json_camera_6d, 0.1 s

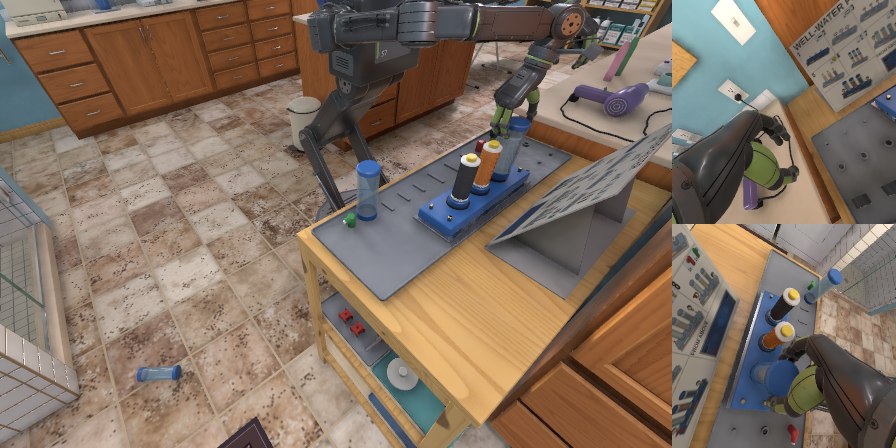R 454 -246 792, 34 61 71, -88 47 1, 54, tips 15 11 124, 24 79 125, 6 80 125, -10 42 56, -22 42 51. L 678 -477 923, 6 73 68, -61 -51 60, 41, tips 15 -19 124, 23 -74 126, 6 -75 126, -10 -40 66, -22 -39 60. Base. Camera 1379, -3 -71 -70
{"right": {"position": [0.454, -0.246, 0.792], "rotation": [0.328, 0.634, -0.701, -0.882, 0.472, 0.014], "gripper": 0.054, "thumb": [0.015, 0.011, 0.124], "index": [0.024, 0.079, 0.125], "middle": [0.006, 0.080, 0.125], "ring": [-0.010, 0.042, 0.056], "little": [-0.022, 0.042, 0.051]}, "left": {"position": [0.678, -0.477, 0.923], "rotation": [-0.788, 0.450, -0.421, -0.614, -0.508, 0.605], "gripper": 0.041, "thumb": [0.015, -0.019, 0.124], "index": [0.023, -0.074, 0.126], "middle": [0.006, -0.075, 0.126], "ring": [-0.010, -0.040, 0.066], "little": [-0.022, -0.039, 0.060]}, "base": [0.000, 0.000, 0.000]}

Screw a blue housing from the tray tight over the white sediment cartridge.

{"right": {"position": [0.452, -0.248, 0.793], "rotation": [-0.154, 0.680, -0.717, -0.924, 0.157, 0.348], "gripper": 0.039, "thumb": [0.016, 0.028, 0.122], "index": [0.023, 0.072, 0.124], "middle": [0.006, 0.073, 0.124], "ring": [-0.011, 0.042, 0.056], "little": [-0.022, 0.042, 0.051]}, "left": {"position": [0.677, -0.477, 0.923], "rotation": [-0.787, 0.450, -0.421, -0.614, -0.507, 0.605], "gripper": 0.041, "thumb": [0.015, -0.019, 0.124], "index": [0.024, -0.075, 0.126], "middle": [0.006, -0.075, 0.126], "ring": [-0.010, -0.040, 0.066], "little": [-0.021, -0.039, 0.059]}, "base": [0.000, 0.000, 0.000]}
